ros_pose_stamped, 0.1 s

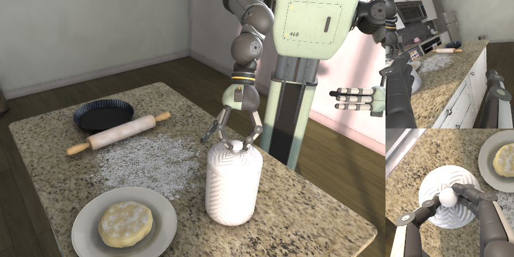R 840 -182 223, 49 4 -87, 8 -100 0, 25, tips 0 -24 145, 23 13 147, 0 19 146, -23 86 142. L 525 90 240, -2 -100 -7, -94 4 -35, 126, tips 0 76 145, 23 -74 147, 0 -74 147, -23 -74 147. Camera 1489 -129 686, -81 -21 -55, -26 97 2
right_pose: {position: {x: 0.8403, y: -0.1815, z: 0.2232}, orientation: {x: -0.967, y: -0.039, z: -0.252, w: 0.013}}
right_gripper: {position: 0.0248}
right_thumb: {thumb_x: 0.0000, thumb_y: -0.0236, thumb_z: 0.1447}
right_index: {index_x: 0.0230, index_y: 0.0131, index_z: 0.1468}
right_middle: {middle_x: 0.0000, middle_y: 0.0189, middle_z: 0.1458}
right_ring: {ring_x: -0.0230, ring_y: 0.0858, ring_z: 0.1421}
left_pose: {position: {x: 0.5252, y: 0.0896, z: 0.2405}, orientation: {x: 0.411, y: -0.605, z: 0.556, w: 0.395}}
left_gripper: {position: 0.1261}
left_thumb: {thumb_x: 0.0000, thumb_y: 0.0758, thumb_z: 0.1449}
left_index: {index_x: 0.0230, index_y: -0.0741, index_z: 0.1465}
left_middle: {middle_x: 0.0000, middle_y: -0.0741, middle_z: 0.1465}
left_ring: {ring_x: -0.0230, ring_y: -0.0741, ring_z: 0.1465}

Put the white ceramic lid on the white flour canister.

right_pose: {position: {x: 0.8395, y: -0.1812, z: 0.2185}, orientation: {x: -0.968, y: -0.040, z: -0.248, w: 0.012}}
right_gripper: {position: 0.1231}
right_thumb: {thumb_x: 0.0000, thumb_y: -0.0836, thumb_z: 0.1387}
right_index: {index_x: 0.0230, index_y: 0.0841, index_z: 0.1408}
right_middle: {middle_x: 0.0000, middle_y: 0.0799, middle_z: 0.1428}
right_ring: {ring_x: -0.0230, ring_y: 0.0988, ring_z: 0.1321}
left_pose: {position: {x: 0.5257, y: 0.0896, z: 0.2403}, orientation: {x: 0.411, y: -0.605, z: 0.556, w: 0.395}}
